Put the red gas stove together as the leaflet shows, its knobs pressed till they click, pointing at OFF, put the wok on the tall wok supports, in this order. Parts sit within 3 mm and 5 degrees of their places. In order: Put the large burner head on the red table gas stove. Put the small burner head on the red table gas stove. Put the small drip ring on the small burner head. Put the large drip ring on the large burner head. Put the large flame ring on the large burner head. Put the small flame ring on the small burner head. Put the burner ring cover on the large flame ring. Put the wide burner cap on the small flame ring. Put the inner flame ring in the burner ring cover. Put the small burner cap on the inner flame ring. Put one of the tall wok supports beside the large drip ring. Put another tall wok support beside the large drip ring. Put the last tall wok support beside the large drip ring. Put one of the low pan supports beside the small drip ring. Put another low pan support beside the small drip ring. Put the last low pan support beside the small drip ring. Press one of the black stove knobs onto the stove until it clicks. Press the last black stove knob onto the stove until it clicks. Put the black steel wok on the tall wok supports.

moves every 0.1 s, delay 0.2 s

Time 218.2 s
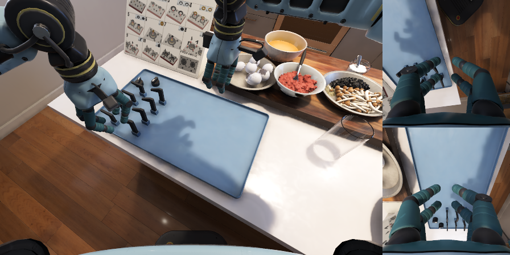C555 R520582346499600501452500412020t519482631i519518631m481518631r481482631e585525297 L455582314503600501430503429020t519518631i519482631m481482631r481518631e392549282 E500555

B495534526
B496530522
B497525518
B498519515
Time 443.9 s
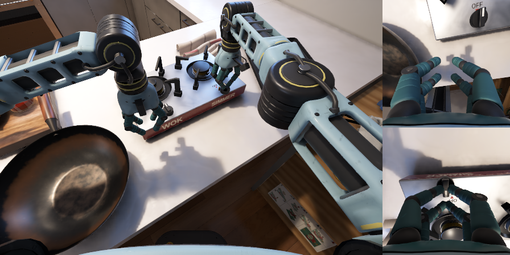C555 R531610378497600497413496452005t518489629i519510630m481504631r481495630e543553304 L472595320500600501594499535019t519518631i519482631m481482631r481517631e402554293 E500555

hold
R501498497
hold
hold
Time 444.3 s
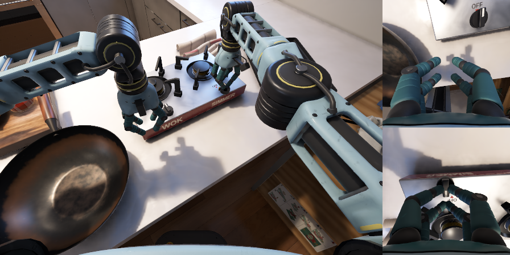C555 R531609378497600497413496452005t518489629i519510630m481504631r481495630e542553303 L472595320500600500594499535019t519518631i519482631m481482631r481517631e402554293 E500555

hold
hold
R501495496
R501491495
R501486495
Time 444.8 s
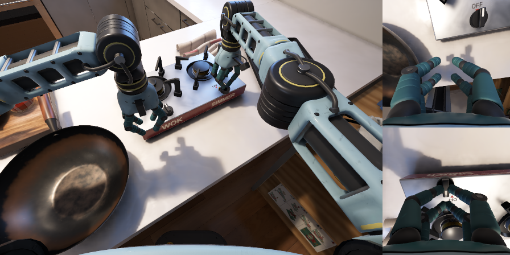C555 R531609378497600497413496452005t518489629i519510630m481504631r481495630e543552304 L472595320500600501594499535019t519518631i519482631m481482631r481517631e402554293 E500555

R501484496
R501485496
R501489496
hold
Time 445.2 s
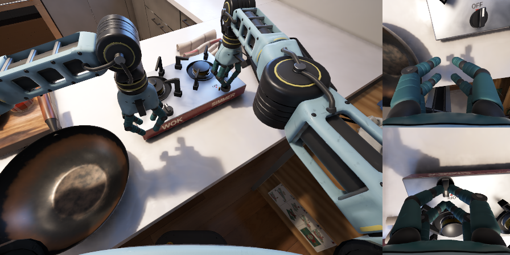C555 R531606378497600497413496452005t518489629i519510630m481504631r481495630e540551303 L472595320500600501594500535019t519518631i519482631m481482631r481517631e402554293 E500555

hold
hold
hold
hold
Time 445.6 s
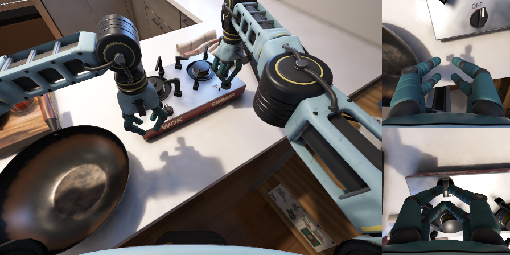C555 R531603378497600497413496452005t518489629i519510630m481504631r481495630e540550303 L472595320500600501594499535019t519518631i519482631m481482631r481517631e402554293 E500555

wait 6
R500499496
hold
hold
R501499497500500500500
hold
hold
hold
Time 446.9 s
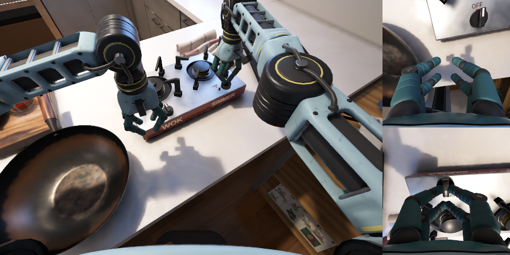C555 R530603378497600497413496452005t518489629i519510630m481504631r481495630e540550303 L472595320500600501594499535019t519518631i519482631m481482631r481517631e402554293 E500555

hold
R500498498e519498505
R501496498e536496508
R502494494
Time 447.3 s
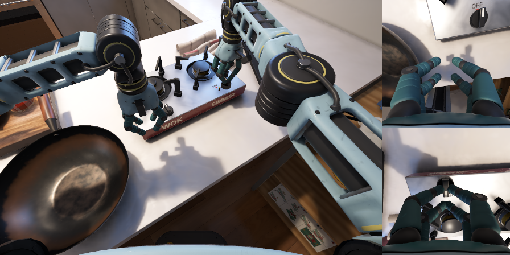C555 R531603378497600497413496452005t518489629i519510630m481504631r481495630e541550303 L472595320500600501594499535019t519518631i519482631m481482631r481517631e402554293 E500555

R503494486
R499495476500499501500
R493497467499499501500
R488498464499498501500t500529483i501459465
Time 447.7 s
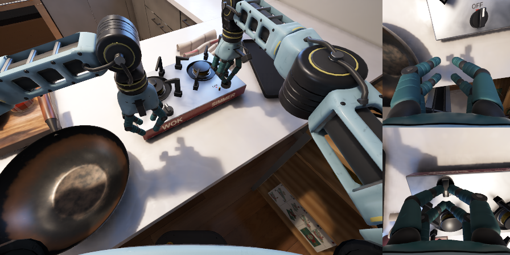C555 R530602378498600497412497452005t518489629i519510630m481504631r481495630e555548306 L472595320500600501594499535019t519518631i519482631m481482631r481517631e402554293 E500555

R486499466
R489499476
R494499486
R498499494498500500500
